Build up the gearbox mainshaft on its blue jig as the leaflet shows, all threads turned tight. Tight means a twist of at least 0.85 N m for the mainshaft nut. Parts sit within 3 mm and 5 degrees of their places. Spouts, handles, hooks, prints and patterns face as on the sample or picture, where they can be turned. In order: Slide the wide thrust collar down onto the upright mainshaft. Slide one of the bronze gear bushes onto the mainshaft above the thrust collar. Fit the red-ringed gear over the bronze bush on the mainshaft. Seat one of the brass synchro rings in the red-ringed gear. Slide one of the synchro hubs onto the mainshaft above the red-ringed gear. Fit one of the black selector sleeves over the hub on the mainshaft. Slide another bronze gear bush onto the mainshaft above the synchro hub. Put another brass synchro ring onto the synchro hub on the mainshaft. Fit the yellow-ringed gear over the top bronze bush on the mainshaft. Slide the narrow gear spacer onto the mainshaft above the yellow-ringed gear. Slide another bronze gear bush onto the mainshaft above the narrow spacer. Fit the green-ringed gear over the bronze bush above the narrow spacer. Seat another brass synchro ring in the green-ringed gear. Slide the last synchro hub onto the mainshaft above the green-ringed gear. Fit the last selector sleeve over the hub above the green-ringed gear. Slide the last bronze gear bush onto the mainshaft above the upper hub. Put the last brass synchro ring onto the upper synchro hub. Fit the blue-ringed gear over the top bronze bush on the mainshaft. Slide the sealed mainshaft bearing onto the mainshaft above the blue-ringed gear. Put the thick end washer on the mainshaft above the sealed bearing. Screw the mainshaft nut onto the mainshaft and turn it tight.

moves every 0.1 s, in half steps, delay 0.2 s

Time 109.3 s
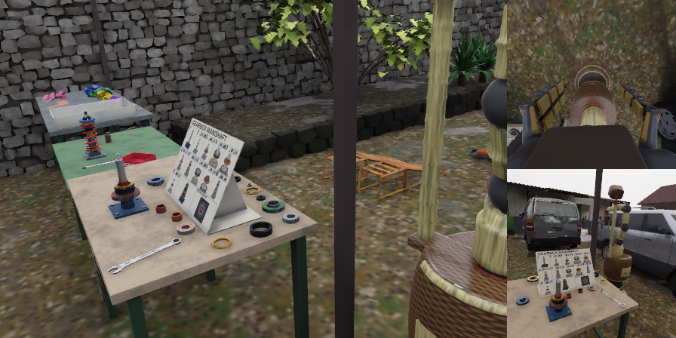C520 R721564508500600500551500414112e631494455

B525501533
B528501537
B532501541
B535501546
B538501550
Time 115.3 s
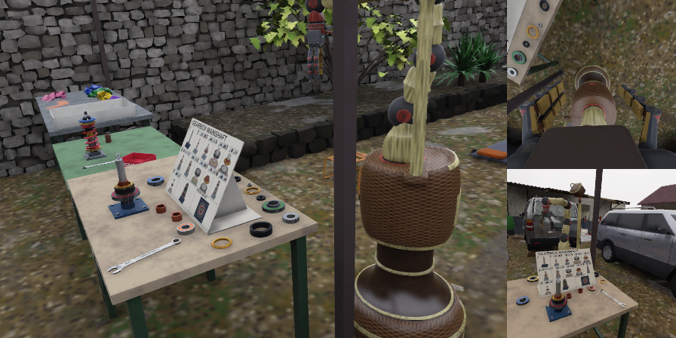C520 R560564688500600500534500594112e659494651

B550487589
B549488588
B548488587
B547488584
B545488581
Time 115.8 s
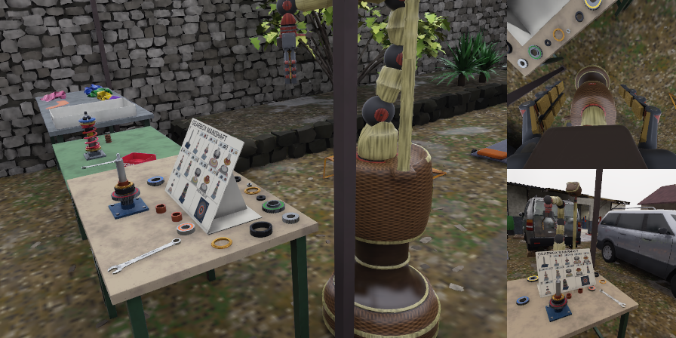C520 R531564672500600500503500600112e638494667

B543489577
B541489573
B538490569
B535490564
B532491558
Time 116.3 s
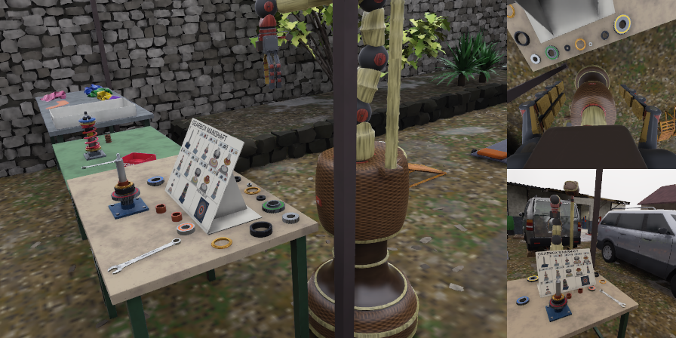C520 R512564650500600500475500597112e615494675

B529492551
B525493545
B522494539
B518494532
B514496525
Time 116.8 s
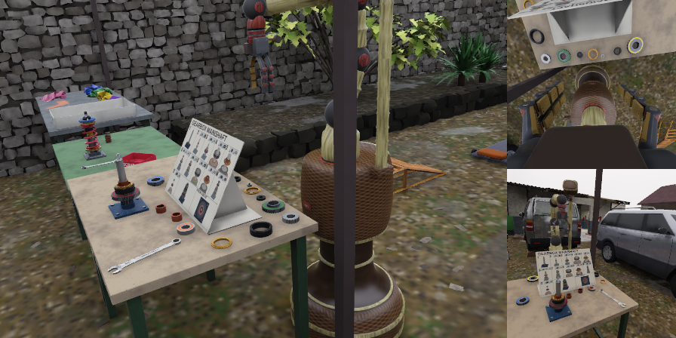C520 R502564633500600500458500591112e598494677

B509497518
B505498510
hold
hold
hold
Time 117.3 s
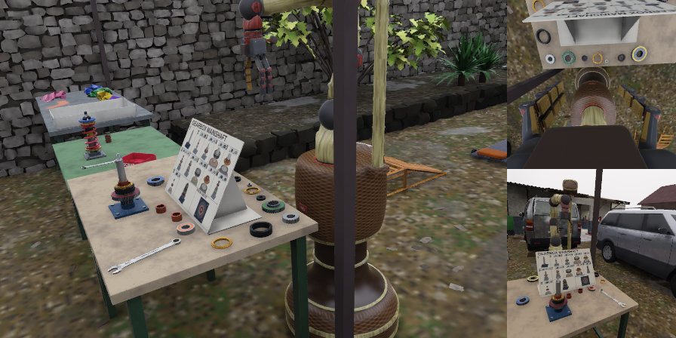C520 R500564626500600500451500587112e591494677

hold
hold
B505500500
B514501500
B525502500
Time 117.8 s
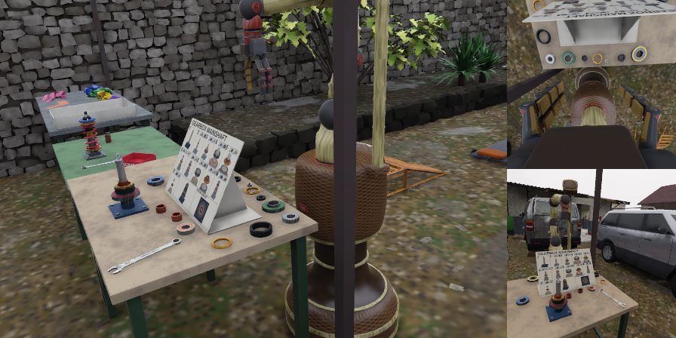C520 R500564626500600500452500587112e591494677

B535503500
B542504500
B544504500
B542503500
B536502500
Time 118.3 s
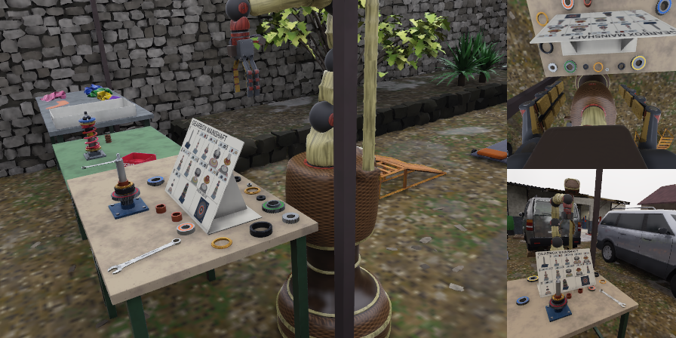C520 R487564618500600500452500587112e580494669

B527502500
B516502500
hold
hold
hold
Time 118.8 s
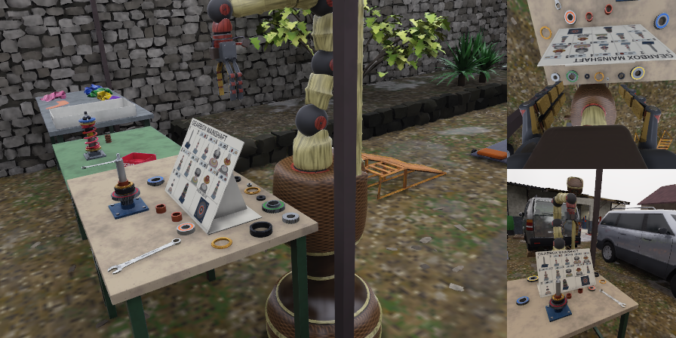C520 R475564610500600500452500587112e567494661

hold
hold
hold
hold
hold
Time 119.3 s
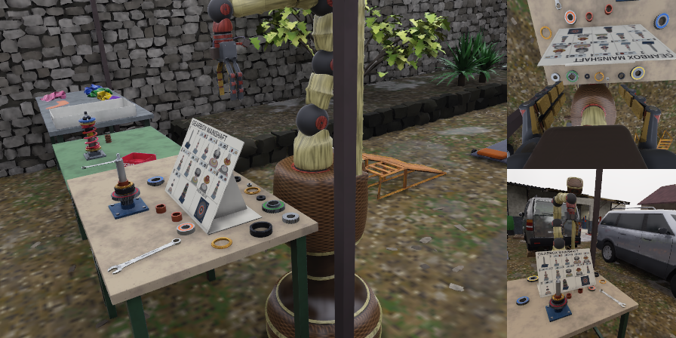C520 R475564610500600500452500587112e566494660

hold
hold
R496502518500506500500
R492506537500514500500
R485510562500524500500
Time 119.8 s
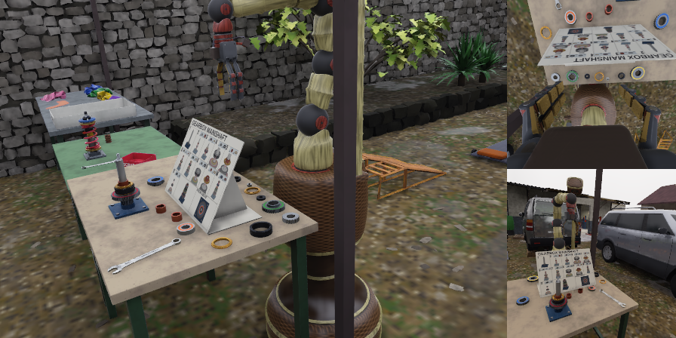C520 R475564610500600500452500588112e566494660

R479514579500532500500
R477518591500538500500
R476520595502540500500
R475520599502540500500
R473522599502540500500
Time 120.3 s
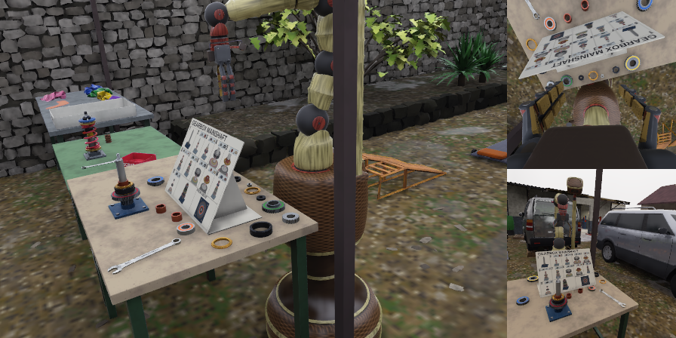C520 R470568627500600499475501597112e569494658

R473522599502542500500
R475522599504542501500
R475520599504540501500
R475520599504540501500
R473520597502540500500
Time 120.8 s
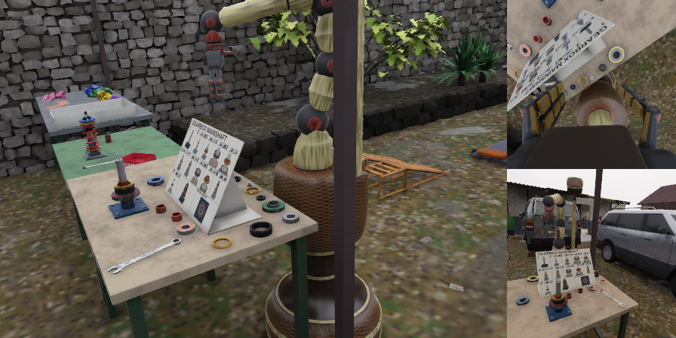C520 R463574651500600499511501599112e566494653

R476524595502540500500
R479530588502542500500
R482538576504540501500
R484554564504538501500
R487574552504534501500
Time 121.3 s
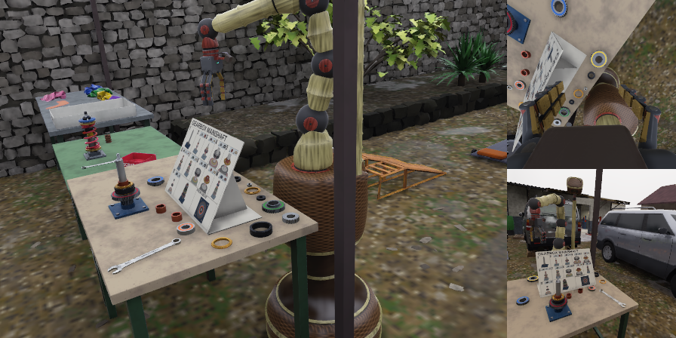C520 R456581674500600498545501589112e557493652

R493594535502530500500
R496604518502524500500
R503610507502522500500
R504612501502522500500
R505612497502524500500
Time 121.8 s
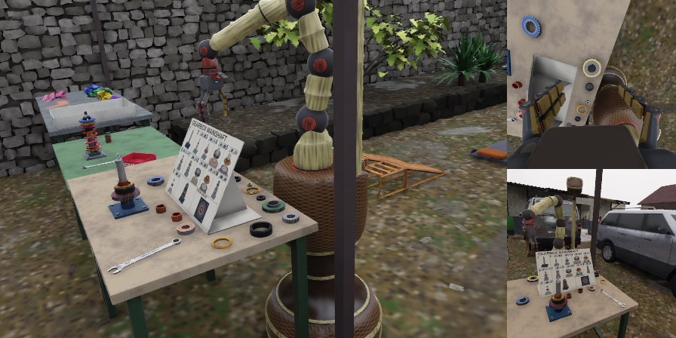C520 R453603684501600499567500574112e546495655

R503612497502522502500
R503612497502522502500
R504612499502522502500
R503608497500522500500
R503598497500520500500
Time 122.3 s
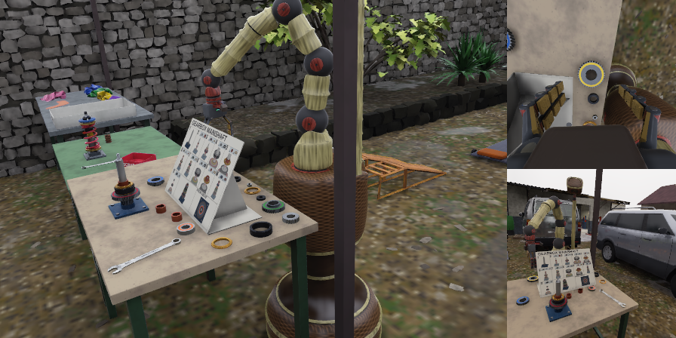C520 R453632684501600500581500559112e533499659

R502576498502514502500
R502550498502510502500
R505522497
R502506498
hold
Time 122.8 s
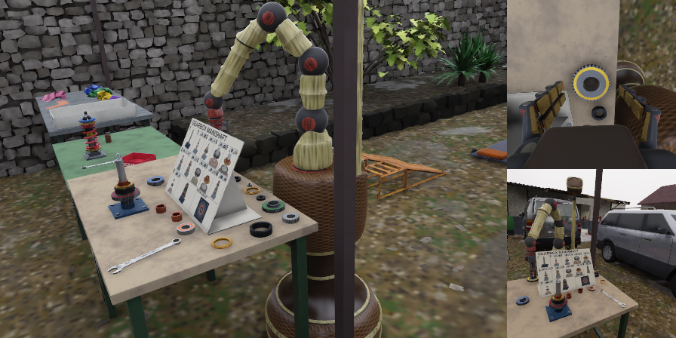C520 R453652684501600500588499547112e519505663

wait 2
R502496498
hold
R503496497
R503496497
R503496497
hold
